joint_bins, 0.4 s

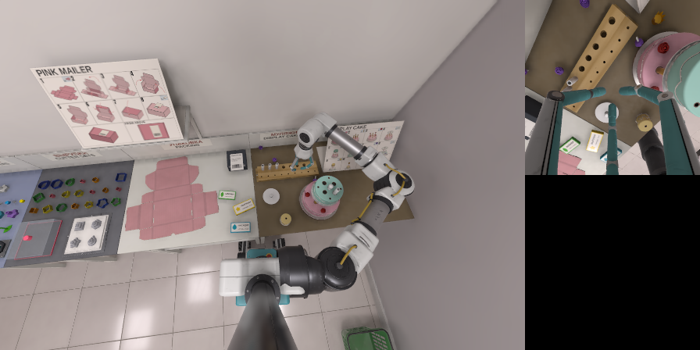R joints 82 51 -77 99 -95 97 36, 505 -205 209, -1 0 -100, -98 -20 1, 27, tips 0 -20 200, 17 10 199, -17 10 199. Torso joints 410. Base. Camera 48 -11 1113, 42 -1 -91, -3 -100 0

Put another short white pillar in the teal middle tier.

119 88 118 82 114 113 80 40 128 128 128 128 128 128 128 128 128 128 128 128 128
